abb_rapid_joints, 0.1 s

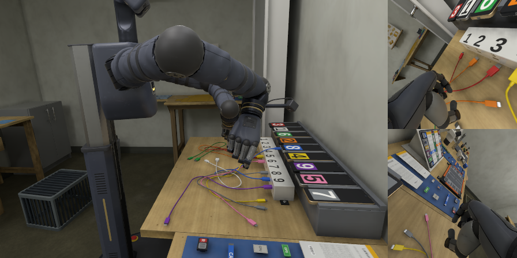R joints 108 64 -124 112 -96 108 -27, 385 -413 147, -18 7 -98, -36 -93 0, 6, tips 17 32 106, 18 62 108, 6 44 74, -10 40 66, -21 39 59. L joints 75 -1 -102 84 -114 114 -33, 441 2 46, -18 8 -98, -45 -89 0, 9, tips 17 -30 106, 18 -65 108, 6 -43 74, -10 -40 66, -21 -40 59. Torso joints 709. Base. Camera 207 -1006 432, 7 96 -28, 99 -9 -5
T_ROB_R: MoveAbsJ [107.7,64.5,-124.3,111.8,-95.8,108.3,-27.4], vmax, fine, tool0;
T_ROB_R: g_MoveTo 6.4;
T_ROB_R: Set_thumb [17.5,31.6,106.0];
T_ROB_R: Set_index [17.9,62.2,107.6];
T_ROB_R: Set_middle [6.5,43.8,74.5];
T_ROB_R: Set_ring [-10.0,40.4,65.6];
T_ROB_R: Set_little [-21.2,39.5,59.2];
T_ROB_L: MoveAbsJ [74.5,-1.1,-102.4,83.8,-113.7,113.9,-32.9], vmax, fine, tool0;
T_ROB_L: g_MoveTo 9.0;
T_ROB_L: Set_thumb [17.2,-30.1,106.4];
T_ROB_L: Set_index [17.5,-64.8,107.6];
T_ROB_L: Set_middle [6.4,-43.3,74.1];
T_ROB_L: Set_ring [-9.9,-40.1,65.9];
T_ROB_L: Set_little [-21.1,-39.5,59.1];
Set_torso [708.6];
Set_base [0.0,0.0,0.0];

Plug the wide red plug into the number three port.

T_ROB_R: MoveAbsJ [107.6,64.4,-124.3,111.7,-95.9,108.2,-27.5], vmax, fine, tool0;
T_ROB_R: g_MoveTo 6.9;
T_ROB_R: Set_thumb [17.5,31.1,106.4];
T_ROB_R: Set_index [17.8,61.9,107.5];
T_ROB_R: Set_middle [6.4,43.5,73.9];
T_ROB_R: Set_ring [-10.0,40.3,65.5];
T_ROB_R: Set_little [-20.8,39.5,59.3];
T_ROB_L: MoveAbsJ [74.3,-2.4,-102.3,79.6,-114.8,112.8,-35.9], vmax, fine, tool0;
T_ROB_L: g_MoveTo 8.7;
T_ROB_L: Set_thumb [17.0,-29.7,107.2];
T_ROB_L: Set_index [17.5,-64.7,107.5];
T_ROB_L: Set_middle [6.4,-43.5,74.1];
T_ROB_L: Set_ring [-10.0,-40.0,65.8];
T_ROB_L: Set_little [-20.8,-39.6,59.2];
